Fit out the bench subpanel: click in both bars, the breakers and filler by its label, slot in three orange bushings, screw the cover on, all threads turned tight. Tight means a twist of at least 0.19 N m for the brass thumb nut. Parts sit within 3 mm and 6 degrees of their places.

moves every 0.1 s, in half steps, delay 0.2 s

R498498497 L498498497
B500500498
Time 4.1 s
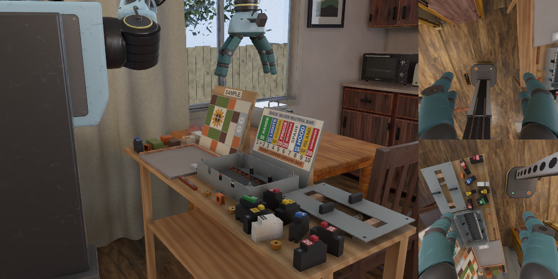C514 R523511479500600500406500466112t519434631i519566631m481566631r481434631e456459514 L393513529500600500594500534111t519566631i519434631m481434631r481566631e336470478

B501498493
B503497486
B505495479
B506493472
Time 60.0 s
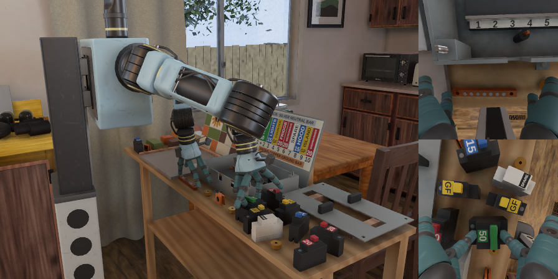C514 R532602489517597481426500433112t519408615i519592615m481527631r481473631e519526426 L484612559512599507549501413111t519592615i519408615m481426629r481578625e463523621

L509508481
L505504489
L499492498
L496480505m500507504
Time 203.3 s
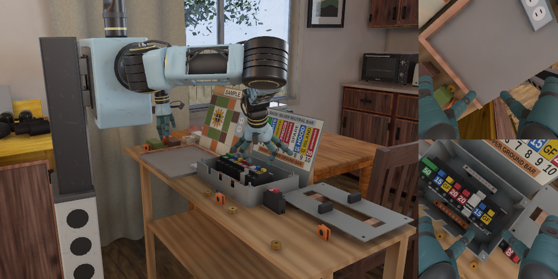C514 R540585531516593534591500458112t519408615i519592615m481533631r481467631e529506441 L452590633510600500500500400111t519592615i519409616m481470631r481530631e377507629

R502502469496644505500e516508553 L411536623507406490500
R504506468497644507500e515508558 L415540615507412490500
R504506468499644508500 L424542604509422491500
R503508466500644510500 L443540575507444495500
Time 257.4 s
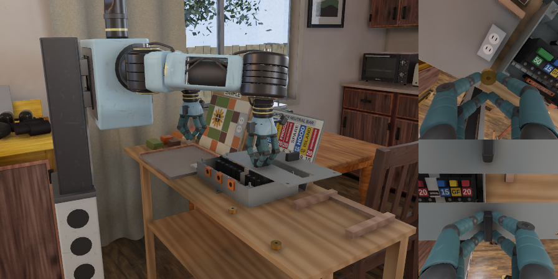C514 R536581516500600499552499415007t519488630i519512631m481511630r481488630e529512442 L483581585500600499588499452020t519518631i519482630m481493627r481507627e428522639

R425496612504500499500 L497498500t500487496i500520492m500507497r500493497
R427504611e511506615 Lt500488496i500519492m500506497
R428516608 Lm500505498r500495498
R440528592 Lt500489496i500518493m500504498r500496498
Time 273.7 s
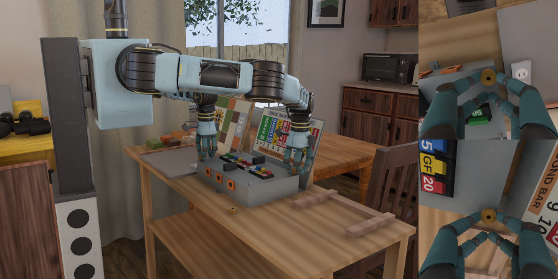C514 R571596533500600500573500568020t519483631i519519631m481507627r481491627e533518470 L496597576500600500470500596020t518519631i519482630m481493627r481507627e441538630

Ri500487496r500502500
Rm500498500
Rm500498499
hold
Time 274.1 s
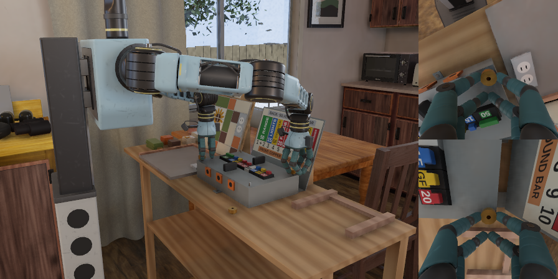C514 R570597532500600500583500555020t519483630i519519631m481507627r481492627e533518469 L496597576500600500487500599020t518519631i519482630m481493627r481507627e443537630

R497502500500502500500t500506498i500490497m500499499 L497502500499502498500t500493498i500511496m500502499r500498499
R496502498500508500500t500502500i500497499m500500501r500501500 L498502497499508498500t500498500i500504499m500501500r500499500
R496502498500514500500t500499500i500501500m500501500r500499500 L498502497500514500500t500501500i500499500m500499500r500501500
R495502496500516500500t500497500i500503500m500503500r500497500 L498502497500516500500t500503500i500497500m500497500r500503500
R496502498500516500500t500495500i500505500m500505500r500494500 L498502497500516500500t500505500i500495500m500495500r500505500
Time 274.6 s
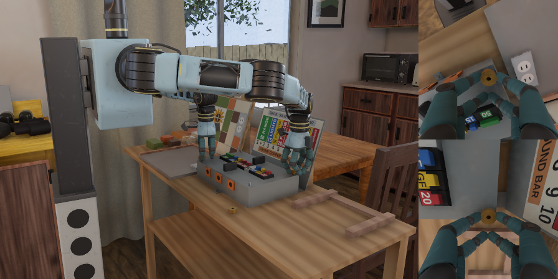C514 R570597532500600501585500553021t518482631i519519631m481507628r481492628e533518469 L496597576500600500489500599021t518519631i519482630m481493627r481507627e442537630

R496500498t500492500i500508500m500514502r500488502 L499500498t500507499i500492500m500487502r500513502
R496498501499502498500t500495500i500505500m500514503r500487503 L497498500502502499500t500504500i500495501m500486503r500514503
R497498510499478498500i500502500m500513503r500489503 L490498503502478499500m500488503r500512503
R494500522500456500500r500493502 L477500506500454500500m500492502r500508502e481498508
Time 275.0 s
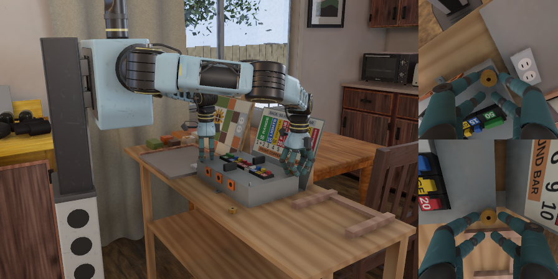C514 R570597532500600501588500547033t518476631i519525631m481514628r481485629e533518469 L496597575500600500497500600033t518525631i519476630m481486628r481514628e443537630

R483500544500444500500i500499500r500496501 L452500505500440500500
R467500558500444500500m500503500 L434500498500442500500
R451498538500460500500m500502500 L444500474500460500500
R444498501r500499500 L473500453r500501500
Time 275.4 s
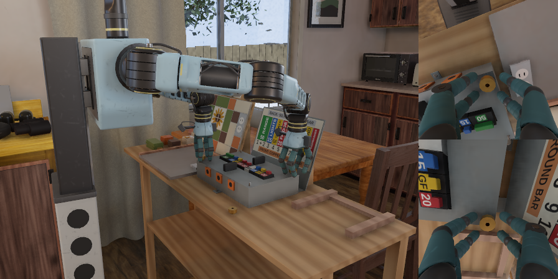C514 R568597537500600500574500568035t518475631i519526631m481524631r481476631e532519474 L491597576500600500471500596035t518526631i519474631m481476631r481524631e438537631

R463498458 L520500449m500499500
R496500432 L553500464
R532500435m500497500 L569498500
R559502453m500489499 L565498532r500491499
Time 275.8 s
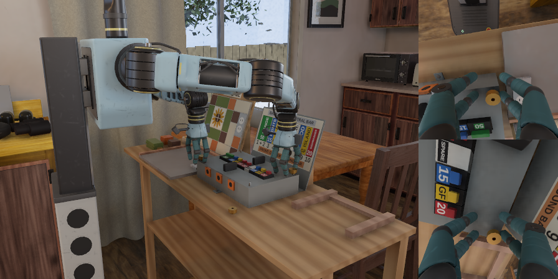C514 R562597536501600500567499575035t518475631i519526631m481535632r481475631e533517468 L490598570500600500461499592035t518526631i519474631m481475631r481533632e442540629

R569500490m500488499 L535498559499500498500r500491499
R569500524m500496499 L506496574t499494499i500504499m500504499r500498499
R542502556i500492499 L467500560t499488497i500512497m500511497r500493498
R505500573i500497499m500501500 L435500537t500499500i500499500m500500501r500501501
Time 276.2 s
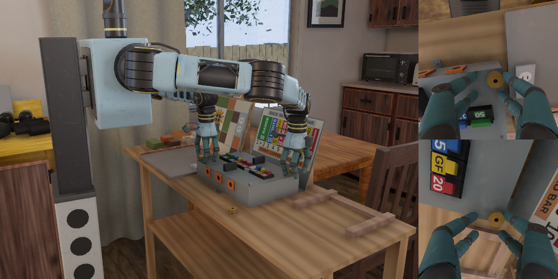C514 R572597532499600500567500575037t518475631i519528631m481524631r481475631e532519470 L497598577500600500461500592035t519527631i519475631m481475631r481525631e442538629

R462496564t500502500i500499500 L423500499m500497501r500501501
R433496551t500510499 L426500469i500506499r500503501
R427498511t500511499e510482469 L462500444i500506499e522514486
R427498476t500503500 L490502424
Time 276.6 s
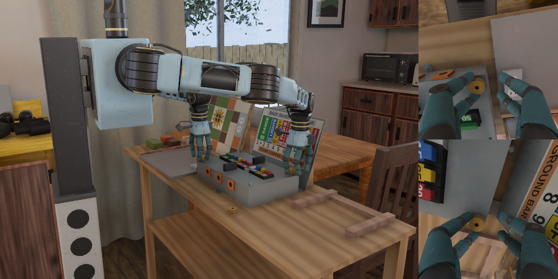C514 R571597540499600500567500575039t518470631i519525631m481525631r481475631e531520479 L489597580501600500461500592037t518524631i519471632m481475631r481524631e434537633

R455498441t500499500r500509499 L530500439i500501500m500507499
R490498424r500503499 L561498461
R533500432r500501500 L572498500m500501500
R562502449m500490499 L567498531r500492499
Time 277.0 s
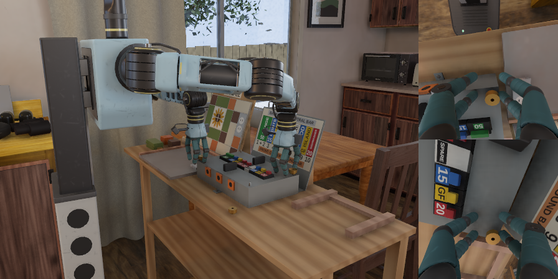C514 R562597537501600500566499575034t518475631i519526631m481531632r481474631e533517472 L488598571500600500461500592034t519525631i519475631m481474631r481529632e439539630

R571500489m500487498 L536498558r500491499
R570500522m500495499 L506498574r500496500
R542502556i500492499m500499500 L468500562t499495499r500499500
R505500573i500497499 L435500537r500501500
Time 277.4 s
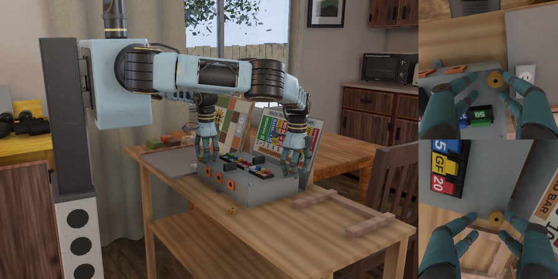C514 R572597532499600500567500575038t518474631i519528632m481524631r481475631e532518471 L497597577500600500461500592036t519527632i519474631m481475631r481524631e442538630

R461496565 L423498499
R433496548t501510499 L427500466i500509499
R427498511t501511499 L463502441i500509499
R428498475t500503500 L490502424i500503499e552522470
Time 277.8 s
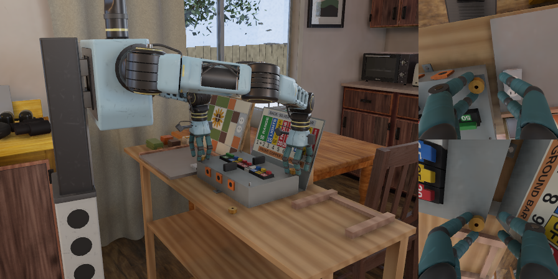C514 R571597540499600500567500574039t518470631i519525631m481525631r481474631e531519479 L489597580501600500461501592038t519525631i519471632m481472632r481525631e434537633

R455498444r500508499 L530500439m500508499
R491498425t500498500r500503499 L561498461i500499500m500503499
R533500432t500499500r500501500 L573498499m500501500
R562502449m500490499 L567498531r500493499
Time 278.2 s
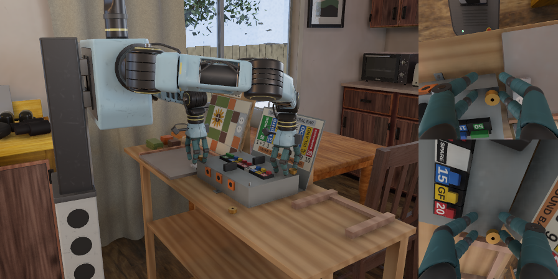C514 R562597537501600500567499575033t519476631i519525631m481531632r481474631e533517472 L488598571500600500461500592033t519525631i519475631m481474631r481529632e439540630

R571502489m500487498 L535498559r500491499
R570500522i500498500m500495499 L506498574t499498500r500496500
R542502556i500492499m500499500 L470500561t499495499r500499500
R504500571i500497500m500501500 L437500535t499499500
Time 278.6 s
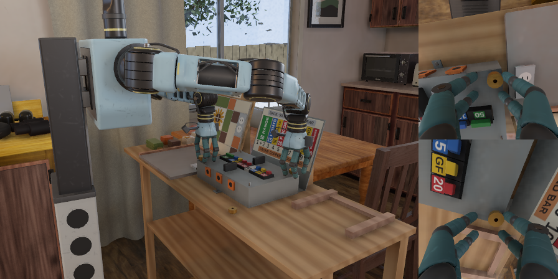C514 R571597532499600500567500575037t519475631i519528631m481524631r481475631e532518471 L497598577500600500461500592035t519526631i519475631m481475631r481525631e442538630

R461496565 L423498499
R433496548t500510499m500501500 L427500466i500508499
R428498510t500510499 L463500441i500509499
R428498475t500503500r500504499 L490502424i500503500
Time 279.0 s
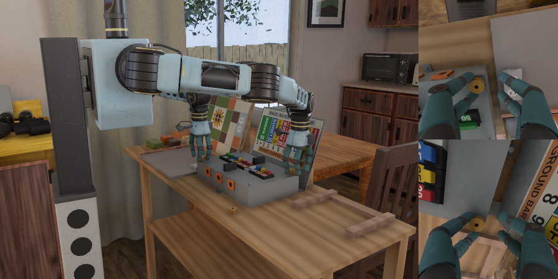C514 R570597540500600499567501574036t519473631i519525631m481525631r481471632e531519479 L489597579502600500461501592037t518525631i519472631m481469632r481525631e434537633

R455498441t500499500r500508499e512480430 L529498437t501500500m500508499
R491498425t500498500r500503499 L559498463i500499500m500503499e569510466
R533500432r500501500 L572498500m500501500
R560502450m500490499 L568500533r500492499
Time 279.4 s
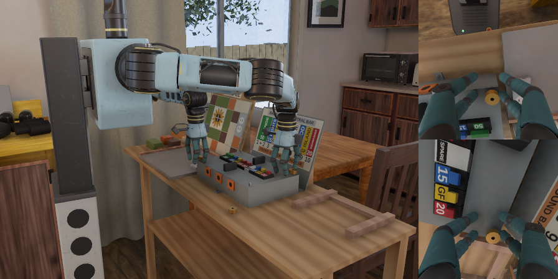C514 R562597537501600500567499575034t519475631i519525631m481531632r481474631e533517472 L488598571500600500461500592034t518525631i519475631m481475631r481529632e439540630

R571500489m500488499 L536498558r500491499
R570500522m500495499 L506498574r500496500
R542502556i500493499m500499500 L467500560t498495499r500499500
R505500573 L435500537t499499500r500501500
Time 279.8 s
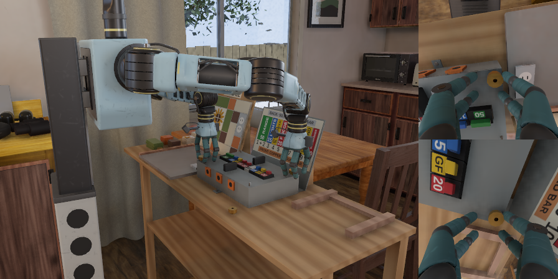C514 R572597532499600500567500574037t519474631i519528632m481525631r481474631e532518471 L497598577500600500461500592036t519527631i519474631m481475631r481525631e442538629

R461496565i500499500 L423498499
R433496551t500510499 L427500466i500509499
R427498511t500511499 L463500441i500509499
R427498476t500503500 L489502422i500503500m500506499
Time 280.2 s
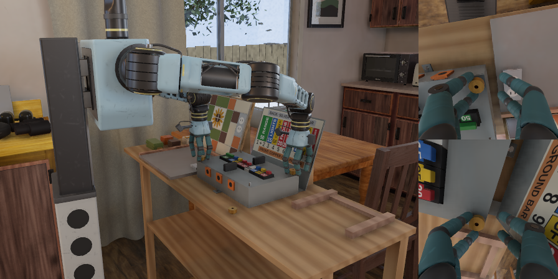C514 R571597540499600500567501574039t519470631i519525631m481525631r481474631e531519479 L489597580501600500461501592039t518526631i519470632m481473632r481525631e434537633

R454498442r500509499 L529500437m500508498
R491498425t500498500r500504499 L561498461i500499500m500503499
R533500432r500501500 L572498500m500501500e549496480
R562502449m500490499 L567498531r500492499
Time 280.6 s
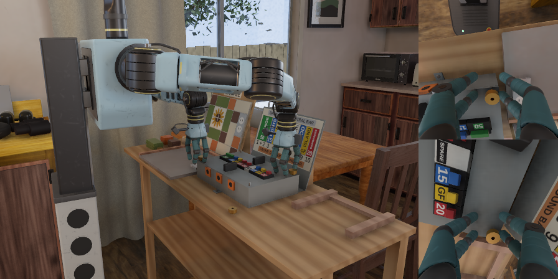C514 R562597536501600501566499575034t518476631i519525631m481534632r481475631e533516469 L490598570500600500461500592034t518526631i519475631m481475631r481532632e441541628

R571500486m500487498 L535498559r500491499
R571498523m500495499 L506498574t499497499r500496499
R546502551m500499500 L470500561t499495499r500499500
R506500567i500497499m500501500 L441500535t500498500r500501500
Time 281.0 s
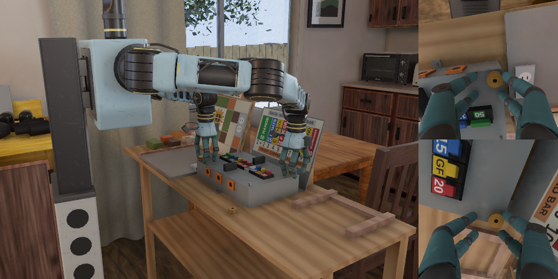C514 R571597532500600500567500575037t518474631i519528632m481524631r481474631e532518471 L497598577500600500461500592036t519527631i519474631m481475631r481525631e442539630

R468496545 L444498494
R450496513t501509499 L467500467i500509499
R473498480t501512499 L511502470t500501500i500510499
R505500455t500504500 L543502484i500503499
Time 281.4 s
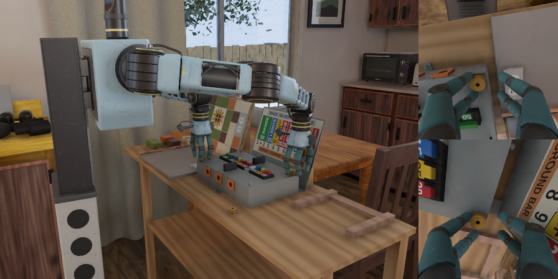C514 R570597539500600500567500574037t518472631i519525631m481525631r481474631e532519477 L490597579501600500461500592036t519525631i519472632m481475631r481525631e435537632

R517500456t500501500i500501500 L543498494
Rt500499500 L528498497i500499500
hold
Rt500499500
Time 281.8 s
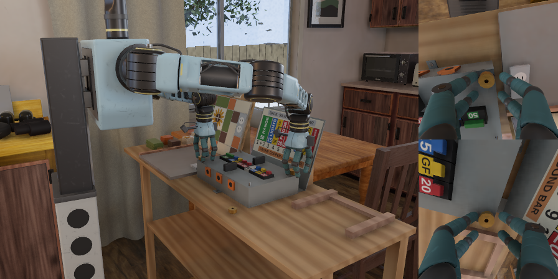C514 R571597533500600500567500574034t519476631i519525631m481525631r481474631e533518471 L496598577500600500462500592034t519526631i519475631m481475631r481525631e440539630

hold
hold
Rt500506500i500495500m500494500r500507500 Lt500494500i500506500m500507500r500494500
Rt500512500i500488500m500488500r500513500 Lt500487500i500512500m500513500r500488500
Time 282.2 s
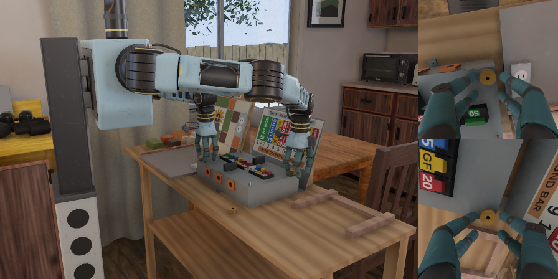C514 R571597533500600500567500574035t519475631i519526631m481525631r481474631e533518471 L496598577500600500462500592035t519526631i519475631m481475631r481525631e441539630

Rm500488500 Li500512500
Rt500503499i500495499m500495499r500506498 Lt500495498i500507498m500508497r500493498
Rt500512494i500481492m500483492r500518491 Lt500485493i500523489m500521489r500480490
Rt500523487i500466479m500470480r500531480 Lt500475486i500537476m500532478r500468479
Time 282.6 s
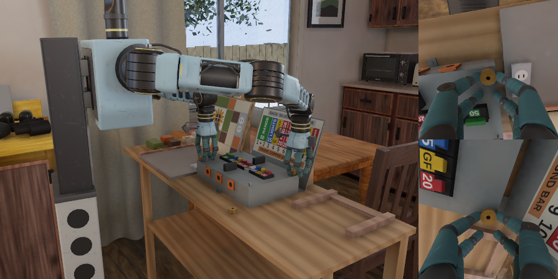C514 R571597533500600500567500574021t519482632i519519632m481515631r481486631e533518471 L496598577500600500462500592021t519518632i519481632m481486631r481515631e441539630

R497498500500504500500t500528484i500460473m500465475r500534475 L497498500500504500500t500473485i500540474m500531478r500468478
R495498496500520500500t500529483i500459471 L498498497500520500500t500472483i500541471m500527479r500472479
R494496495500540500500r500527479 L500498493500540500500t500472484i500542470m500527479r500472479
R491496494500556500500 L500498490500556500500i500543469m500528478r500472478
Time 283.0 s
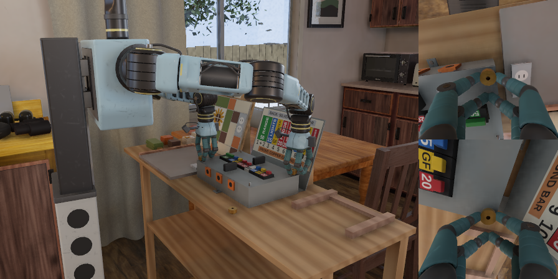C514 R571598533500600500569500572018t519483630i519517630m481505626r481496625e533518471 L496598577500600500464500593017t519516630i519483631m481496626r481506626e441539630

R490496493500562500500t500528484e501494494 L499496488500562500500t500472484
R488496494500566500500e502490499 L499496488502566499500
R488498494500568500500 L496496488502566499500
R488496494500568500500 L496496488500566500500
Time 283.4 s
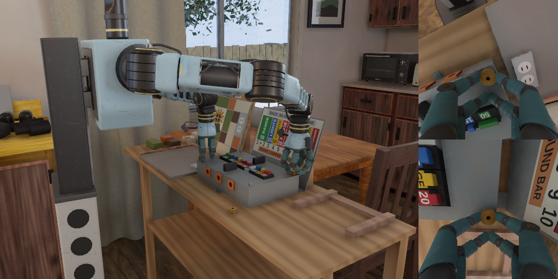C514 R570598532500600500586500552018t518483630i519517630m481505626r481496625e533518470 L497598576500600500491500600017t519517630i519483631m481496626r481506626e442538630

R489496495500564500500 L495496489501562502500
R490496497500548500500 L496498491501546502500
hold
hold
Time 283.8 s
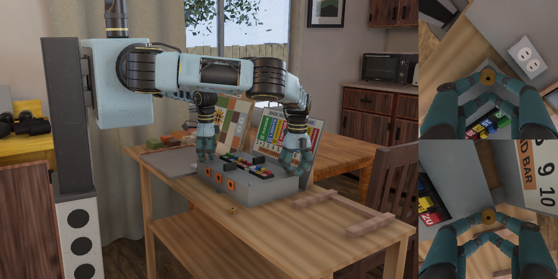C514 R569598532500600500598500519018t518483630i519517630m481505626r481496625e533516469 L496598574500600500526500597017t519517630i519483631m481496626r481506626e443537629

hold
L497496500
hold
hold
hold
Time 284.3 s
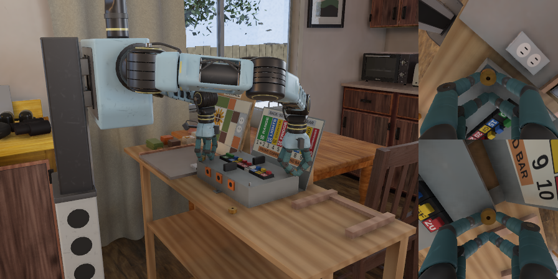C514 R568598532500600500599500511018t518483630i519517630m481505626r481496625e533516468 L496598574500600500533500594017t519517630i519483631m481496626r481506626e444537629

Ri499459470
L497494500
R496494498
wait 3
R493494497500522500500 L495494496502520499500
R492494499500542500500 L493494493502542499500
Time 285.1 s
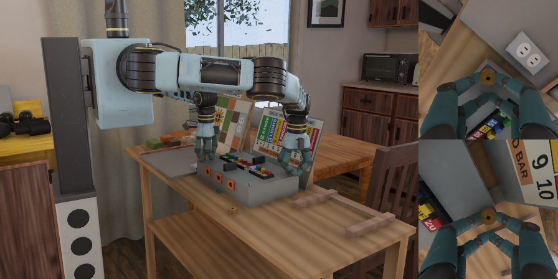C514 R568597532500600500599500511018t518484630i519517630m481505626r481496625e533516468 L496598574500600500533500594017t519517630i519483631m481496626r481506626e444537629

R487494499500558500500 L491494491500558500500
R487494499502564499500i499459470 L490494490500564500500e511484502
R486496500502566499500i499459470 L490494490500566500500
R486494500502568499500i499459470 L489494491502566499500
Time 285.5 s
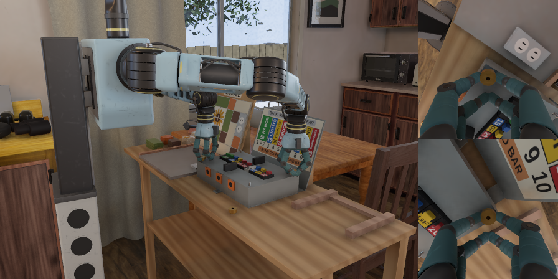C514 R568597532500600500600500494018t518483630i519517630m481505626r481496625e533516468 L496598573500600500548500588017t518517630i519483631m481496626r481506626e444536629

R487494502500568500500t501527485i499459470 L489494491503566500500
R487494502500564500500i498459470 L488496494503562500500
R490494503500548500500i498459470 L489494495501546502500
Ri498459470 L493494497500526500500t500472485i500543468
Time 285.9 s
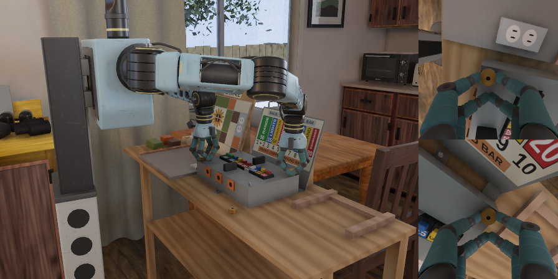C514 R566597532500600500589500455018t518483630i519517630m481505626r481496625e533516468 L495598572500600500579500561017t518517630i519483631m481496626r481506626e445534630

Ri498459470
Ri498458470
Ri498458470
Ri498458470
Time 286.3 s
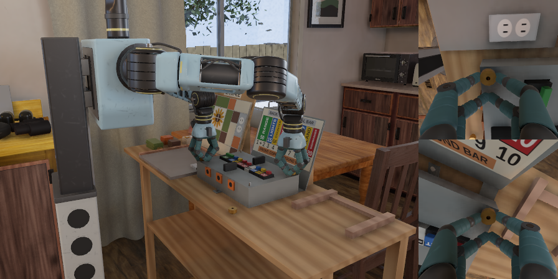C514 R565597532500600499582500442018t517483630i519518630m481505626r481496625e533516468 L494598571500600499588500548017t518517630i519483631m481496626r481506626e445533630

Ri498458470
Ri498458469
Ri498458469
Ri498458469
Ri497458469 L494494499502502499500t500478490i500535478m500522485r500478485
Ri497458469 L494494499502508499500t500492497i500513495m500508496r500492496
Ri497458469 L493494497502516499500t500501500i500499500m500499500r500501500
Ri497458469 L493496497501518502500t500503500i500497500m500497500r500503500
Ri497458469 L494496499501516502500t500504500i500495500m500495500r500504500
